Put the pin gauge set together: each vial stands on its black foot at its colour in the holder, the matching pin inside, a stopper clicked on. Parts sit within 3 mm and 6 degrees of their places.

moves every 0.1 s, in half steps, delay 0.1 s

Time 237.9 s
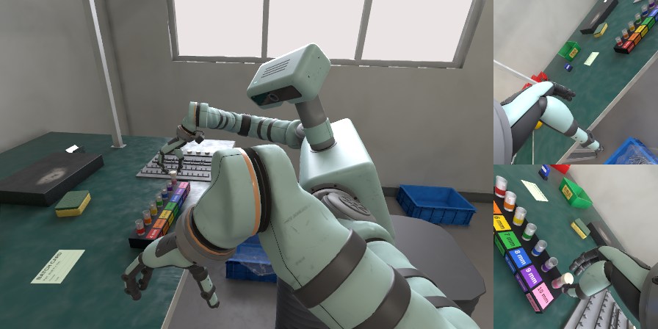C526 R442599449501600498401501484027t513520605i520559605m505559605e502581513 L479575310500600500598500480080t513510603i518411604m503410605e556569272

R526462598500516500500
R530482617500520500500
R530496625500522500500
R530506625502522499500e583498555
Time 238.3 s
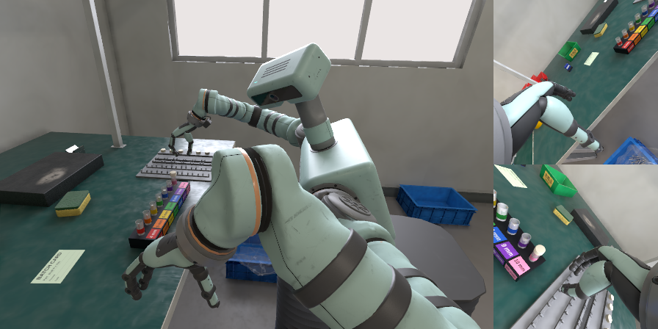C526 R447595470500600498400500496027t513520605i520559605m505559605e513577524 L479575310500600500598500480080t513510603i518411604m503410605e556569272

R532514623502522499500e585502547
R532520623503522500500e591494542
R531526622503522500500
R530530620502522499500
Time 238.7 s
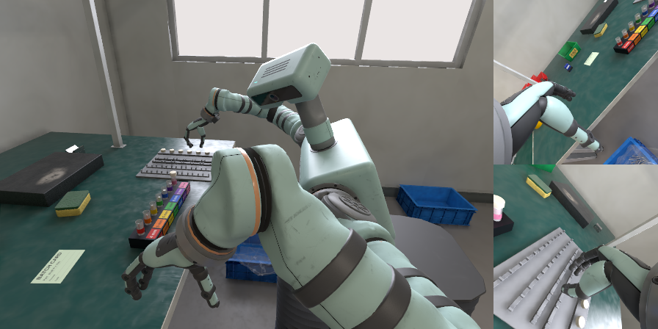C526 R454599497500600499401500513027t513520605i520559605m505559605e534575535 L479575310500600500598500480080t513510603i518411604m503410605e556569272

R526534605502520499500
R522536583503516500500
R515532556503510500500
R509522528
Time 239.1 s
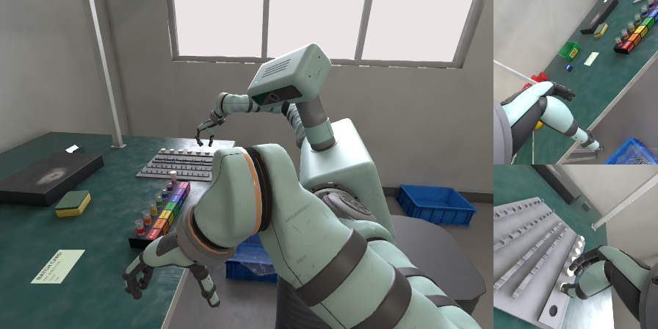C526 R459607518500600500403500526027t513520605i520559605m505559605e551570539 L479575310500600500598500480080t513510603i518411604m503410605e556569272

R506512511500502500500
R502504503
hold
hold
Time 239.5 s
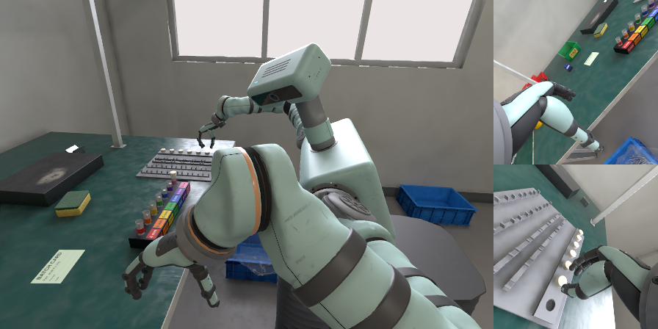C526 R460610521500600500404500527027t513520605i520559605m505559605e553568539 L479575310500600500598500480080t513510603i518411604m503410605e556569272

hold
hold
R503496498
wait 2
R502498499
hold
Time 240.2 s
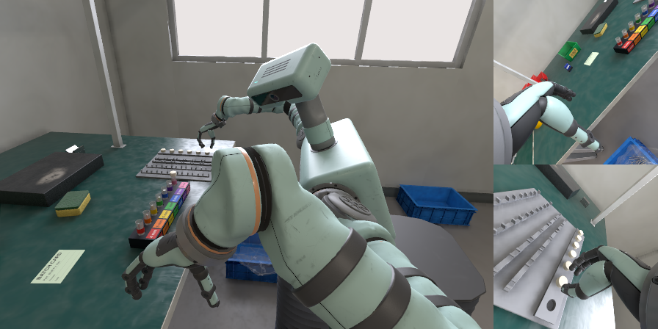C526 R460610520500600500404500527027t513520605i520559605m505559605e553568539 L479575310500600500598500480080t513510603i518411604m503410605e556569272

hold
R503510500
R503522500
R501524502
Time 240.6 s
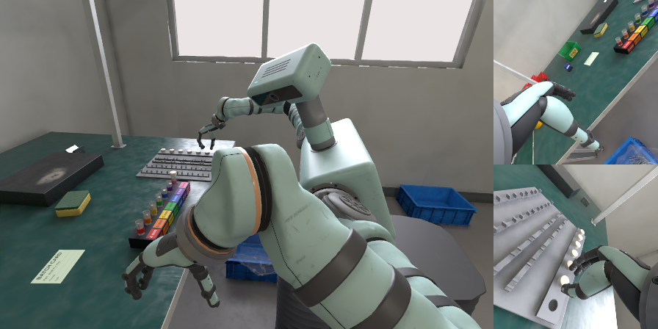C526 R460612520500600500404500527027t513520605i520559605m505559605e553569539 L479575310500600500598500480080t513510603i518411604m503410605e556569272

R501520502500502500500
R503514500
R502508499
hold
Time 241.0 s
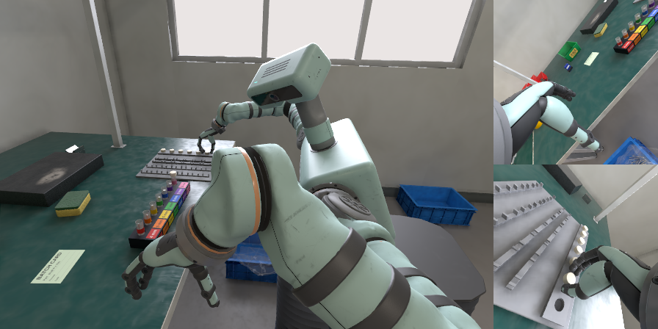C526 R460616520500600500404500528027t513520605i520559605m505559605e553571539 L479575310500600500598500480080t513510603i518411604m503410605e556569272

R503498500
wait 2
Rt500505500i500497500m500497500
Rt500507500i500495500m500495500
Ri500495500m500495500
Rt500506500i500495500m500495500
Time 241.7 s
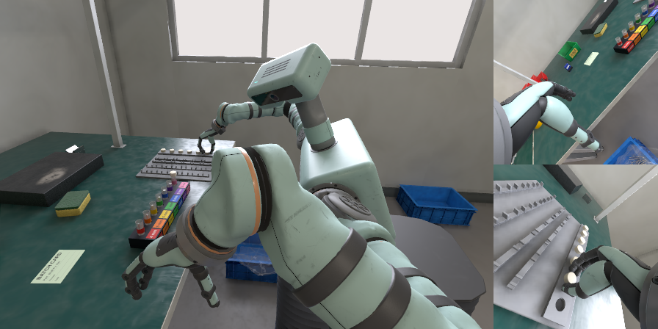C526 R460616520500600500404500528022t513523605i520557605m505557605e553571539 L479575310500600500598500480080t513510603i518411604m503410605e556569272

Ri500495500m500497500
Rt500501500i500494500m500500499
Rt500506498i500498499m500498499
Rt500511496i499497498m500495498
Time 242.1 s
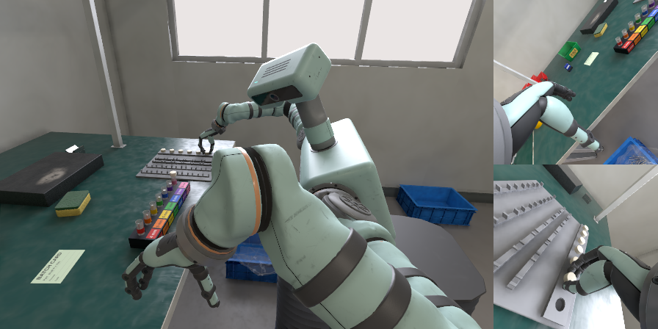C526 R460616520500600500404500528016t513525605i520552606m505554606e553571539 L479575310500600500598500480080t513510603i518411604m503410605e556569272

Rt501516495i498495498m500493498
Rt501513496
Ri499494498
hold
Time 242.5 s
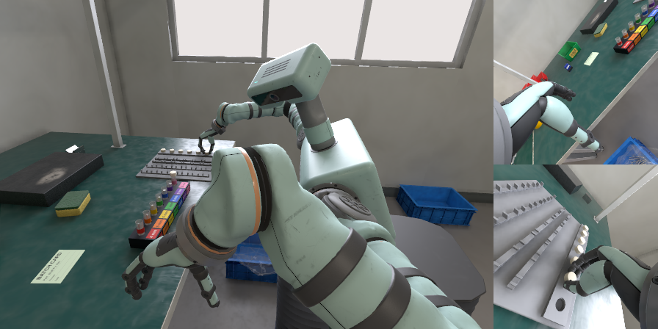C526 R460616520500600500404500528014t513527604i520553606m506554605e553571539 L479575310500600500598500480080t513510603i518411604m503410605e556569272

R503494500t501513496
R502480499
R500464493501498502500
R494442462501492502500i499494498
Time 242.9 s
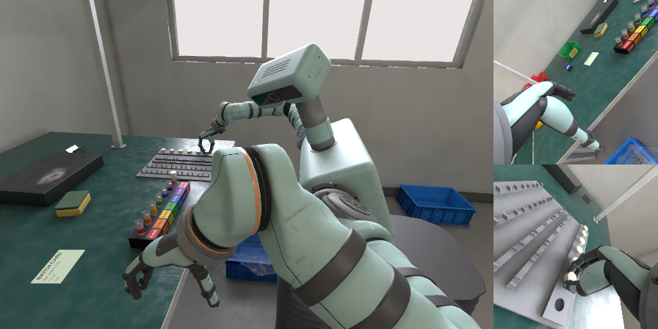C526 R460615520500600500404500528014t513527605i520553605m506553605e553571539 L479575310500600500598500480080t513510603i518411604m503410605e556569272

R487426430500486500500t502514495m499493497
R481432404500482500500
R476446391500480500500
R476456384500478500500
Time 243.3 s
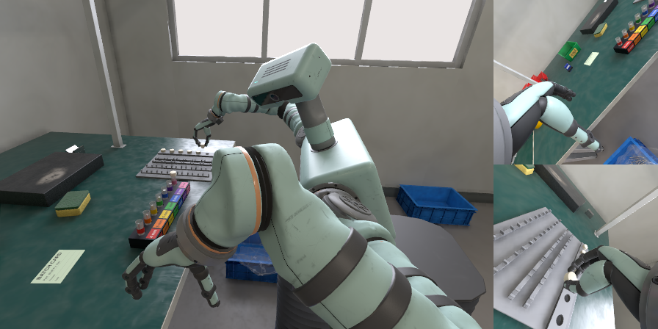C526 R457602506500600501402500519013t513527604i520553605m505553605e544573538 L479575310500600500598500480080t513510603i518411604m503410605e556569272

R478464380499476498500
R476472378497476500500
R475478379498478501500
R476484378498478501500
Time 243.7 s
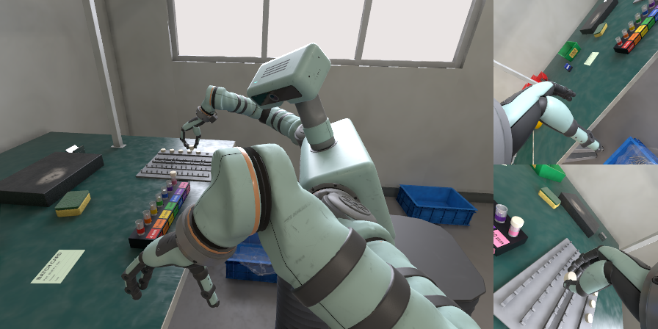C526 R450594480501600500400501501013t514527604i520553605m505553605e522576530 L479575310500600500598500480080t513510603i518411604m503410605e556569272

R475490376498476501500
R475500379500476500500
R477510382498478501500t500513496i498493498e429522421
R481522404498482501500e447532432
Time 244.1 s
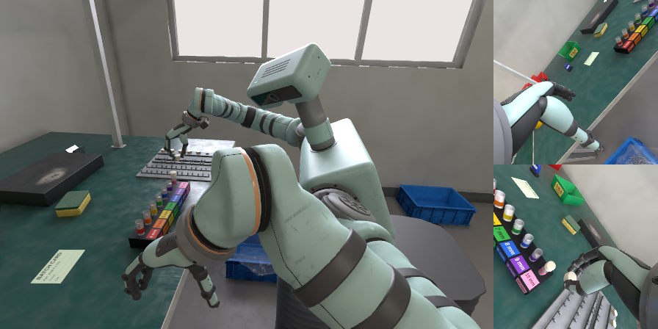C526 R443593450501600501402501482013t514527604i520553605m505553605e500577511 L479575310500600500598500480080t513510603i518411604m503410605e556569272

R487532432498486501500
R494528465498492501500
R500522490
R503512500
